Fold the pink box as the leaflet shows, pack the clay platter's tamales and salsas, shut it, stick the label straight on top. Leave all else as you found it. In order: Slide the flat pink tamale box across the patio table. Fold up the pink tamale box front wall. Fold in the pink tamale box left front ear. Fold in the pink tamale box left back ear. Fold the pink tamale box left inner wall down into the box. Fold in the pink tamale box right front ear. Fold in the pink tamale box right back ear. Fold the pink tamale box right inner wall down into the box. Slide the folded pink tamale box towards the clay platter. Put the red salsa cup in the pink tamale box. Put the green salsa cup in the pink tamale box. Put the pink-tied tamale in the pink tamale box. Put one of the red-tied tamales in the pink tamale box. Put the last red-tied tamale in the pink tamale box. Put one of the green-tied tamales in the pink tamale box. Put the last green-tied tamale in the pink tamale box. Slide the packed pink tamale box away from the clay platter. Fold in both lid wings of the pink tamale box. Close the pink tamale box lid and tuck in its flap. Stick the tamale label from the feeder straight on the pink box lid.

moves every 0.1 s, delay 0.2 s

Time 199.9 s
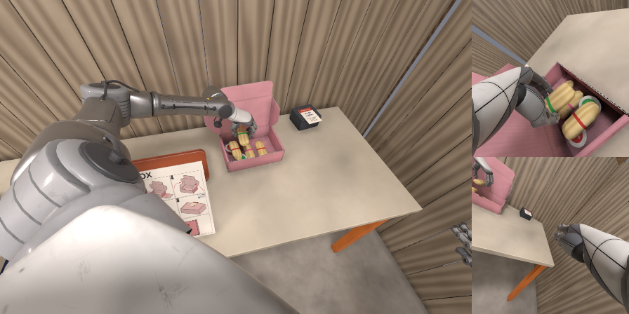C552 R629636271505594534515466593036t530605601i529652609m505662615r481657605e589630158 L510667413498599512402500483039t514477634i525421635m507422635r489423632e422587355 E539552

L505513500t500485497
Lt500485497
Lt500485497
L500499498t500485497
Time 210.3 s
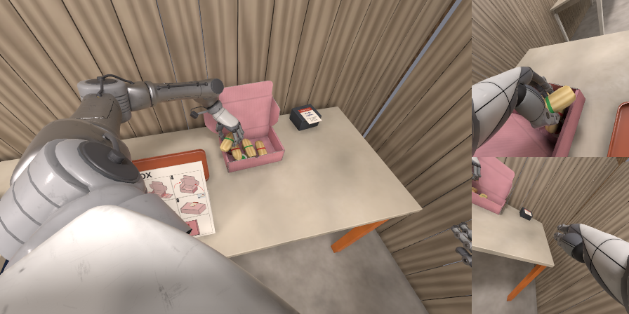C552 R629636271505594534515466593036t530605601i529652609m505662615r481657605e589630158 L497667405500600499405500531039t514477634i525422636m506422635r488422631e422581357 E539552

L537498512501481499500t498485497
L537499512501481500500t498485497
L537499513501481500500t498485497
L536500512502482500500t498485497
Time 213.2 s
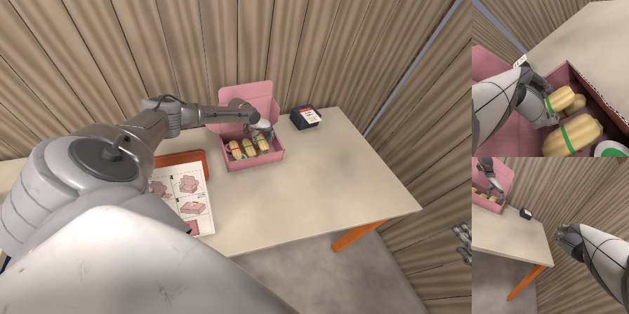C552 R628636271505594534515466593036t530605601i529652609m505662615r481657605e588630158 L530687418501600499404500473039t514477634i525422636m507422636r488422631e450598358 E539552

Lt500501500i500499500m500499500r500499500
hold
Li500499500m500499500r500499500
Lt500501500i500499500m500499500r500499500
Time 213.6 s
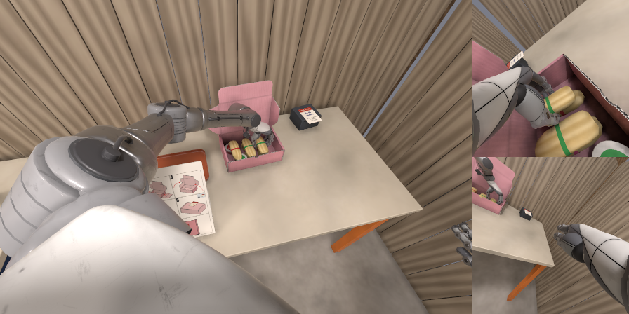C552 R628636271505594534515466593036t530605601i529652609m505662615r481657605e588630158 L530690419501600500404500473042t514479634i525421636m507421636r488421632e452599357 E539552

Lt500503500i500497500m500497500r500497500
Lt499504500i500497500m500496500r500497500
Lt500502500i500497500r500497500
Lr500498500
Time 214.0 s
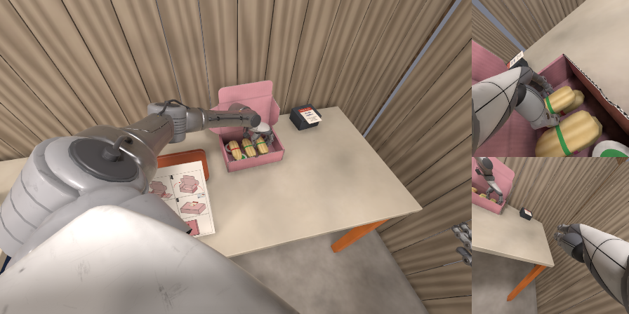C552 R628636271505594534515466593036t530605601i529652609m505662615r481657605e588630158 L530690419500600500404500473046t513481634i525419636m507419636r488419632e452599357 E539552

Lt500499500
hold
hold
L500488499
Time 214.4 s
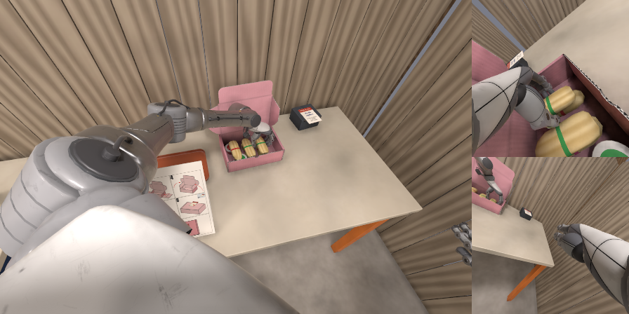C552 R628636271505594534515466593036t530605601i529652609m505662615r481657605e588630158 L530690419500600500404500473049t513482634i525417636m507416636r488417632e452599357 E539552

L500475499
L499461499e484478510
L500454497
L506449493500500498500
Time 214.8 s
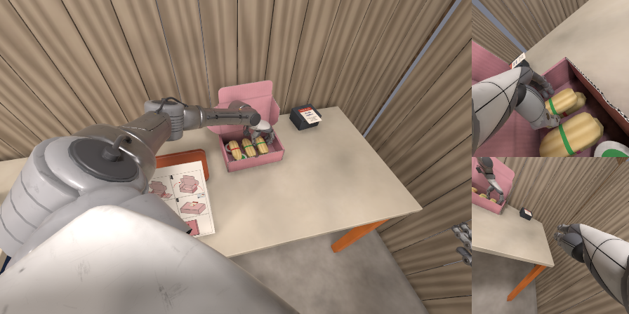C552 R628636271505594534515466593036t530605601i529652609m505662615r481657605e588630158 L530682418500600500404500472049t513481634i525417636m507416636r488417632e447594359 E539552

L513451486500501496500
L521457479501502494500
L527464473501503492500
L530468470501503490500
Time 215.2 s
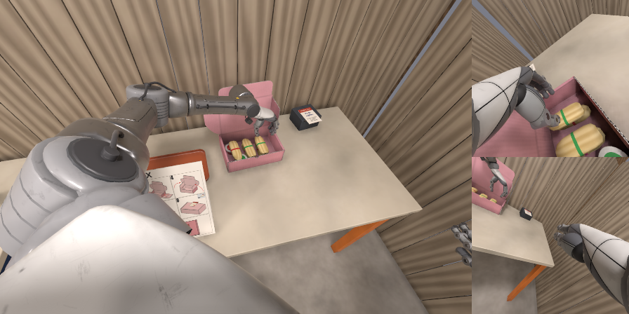C552 R629636271505594534515466593036t530605601i529652609m505662615r481657605e588630158 L534664415504600501404504473049t513481634i525417636m507416636r488417632e439586361 E539552

L531468470501503490500
L531468469502504490500
L532468469502504490500t500501500r500499500
L531469469501503490500
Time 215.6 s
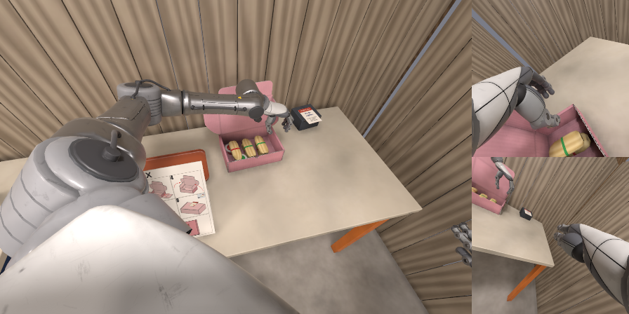C552 R628636271505594534515466593036t530605601i529652609m505662615r481657605e588630158 L547651404516599503404517477049t513481634i525417636m507416636r488417632e437587361 E539552

L531469470501503490500
L531469470501503490500
L531469470502503490500
L531469470502503490500
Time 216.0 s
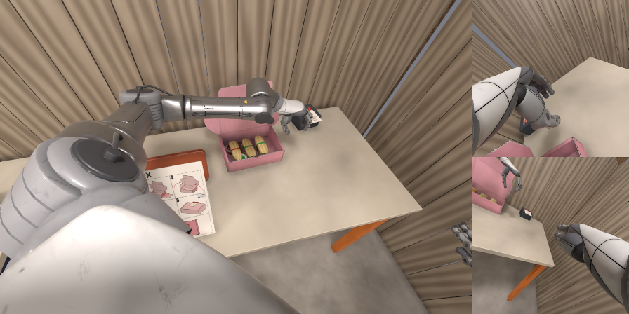C552 R628636271505594534515466593036t531605601i529652609m505662615r481657605e588630158 L561638392530595505406530482049t513482634i525417636m507416636r488416631e439592359 E539552

L531469470502503490500
L531469470501503490500
L529471472501503490500
L518481482501502493500
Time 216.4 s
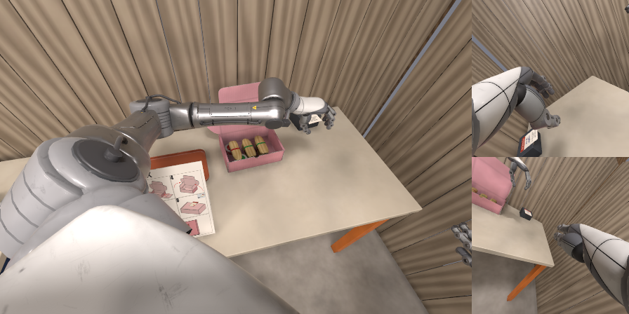C552 R628636271505594534515466593036t530605601i529652609m505662615r481657605e588630158 L574625380543590506411543487050t513482634i525417636m507416636r488416631e445598357 E539552

L506492492501501497500
hold
hold
hold
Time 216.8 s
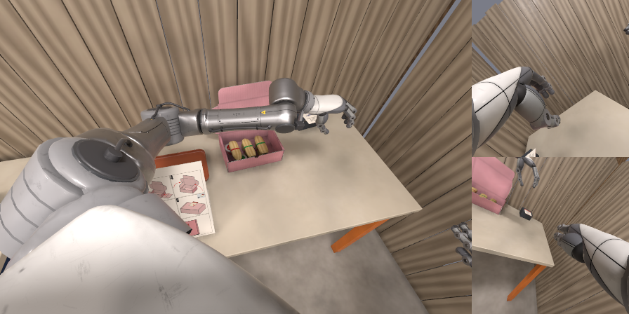C552 R628636271505594534515466593036t530605601i529652609m505662615r481657605e588630158 L581618374550587506414550490050t513482634i525417636m507416636r488416631e449601356 E539552

hold
hold
L499500500
hold
hold
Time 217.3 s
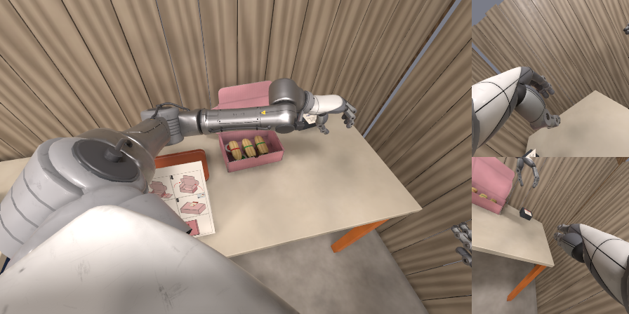C552 R628636271505594534515466593036t531605601i529652609m505662615r481657605e588630158 L581618374550587506414550490050t513482634i525417636m507416636r488416631e449601356 E539552

hold
B500498502
B501493507
B503485516
B506476525
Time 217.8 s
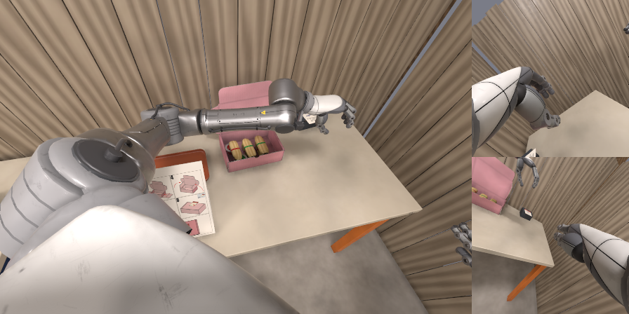C552 R629636271505594534515466593036t530605601i529652609m505662615r481657605e589630158 L581619374550587506414550490050t513482634i525417636m507416636r488416631e449601355 E539552

B508467533
B509460540
B511453548
B513447554
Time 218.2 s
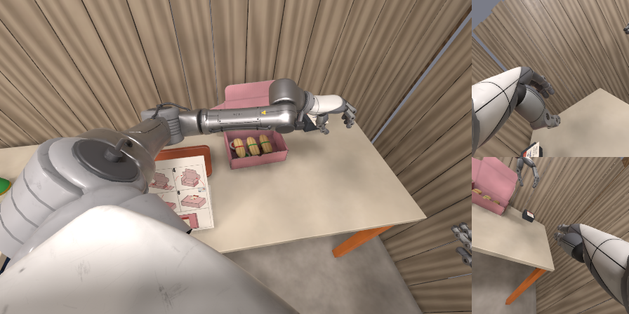C552 R629636271505594534515466593036t530605601i529652609m505662615r481657605e589630158 L582619374550587506414550490050t513482634i525417636m507416636r488416631e449601355 E539552

B514441560
B515437565
B517433569
B518430571
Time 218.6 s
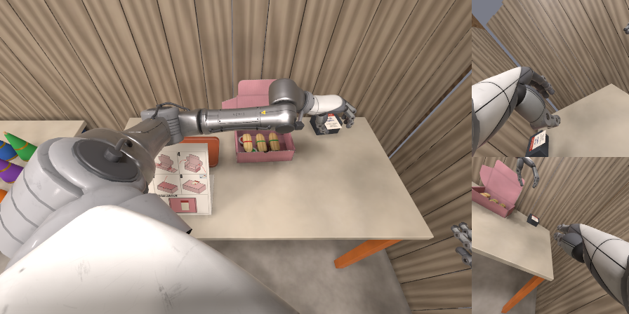C552 R629636271505594534515466593036t530605601i529652609m505662615r481657605e589630158 L581619375550587506414550490050t513482634i525417636m507416636r488416631e449601356 E539552

B519429573
B519428574
B519428574
B518430572
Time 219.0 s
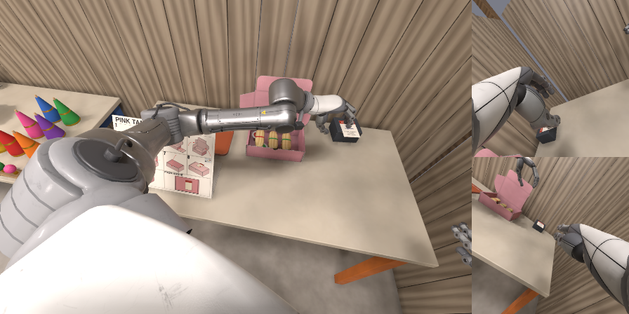C552 R629636272505594534515466593036t530605601i529652609m505662615r481657605e588630159 L581619375550587506414550490050t513482634i525417636m507416636r488416631e449601356 E539552

B518433570
B516436566
B515440561
B513445556
